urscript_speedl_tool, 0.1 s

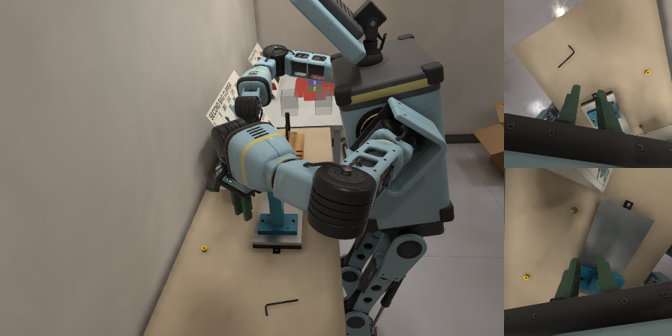R -60 651 1119, 1 100 -1, 91 -1 41, 24. L -83 560 721, 0 100 0, -66 0 75, 25. Base. Camera 851, -6 52 86, 99 11 0

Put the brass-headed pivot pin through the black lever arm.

speedl(in_tool([0.137, -0.023, 0.187, 0.03, 0.02, -0.89]), a=5) # right
rq_move(198) # right
speedl(in_tool([0.000, 0.000, 0.000, 0.00, 0.00, 0.00]), a=5) # left
rq_move(197) # left
set_base([0.000, 0.000, 0.00])
